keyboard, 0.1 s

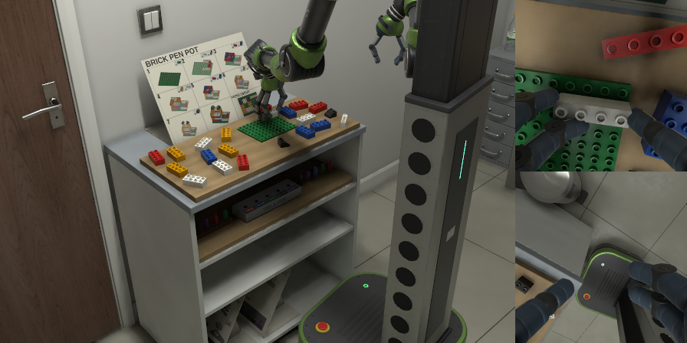R 420 726 1935, 0 100 0, 98 0 -20, 46, tips 0 -32 145, 12 31 147, -12 31 147. L 18 880 1870, -6 100 -1, 73 5 68, 43, tips 0 30 144, 12 -44 147, -12 -17 144. Base. Camera 930, -2 51 86, 100 3 0

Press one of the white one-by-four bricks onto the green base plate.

L> r1 x15
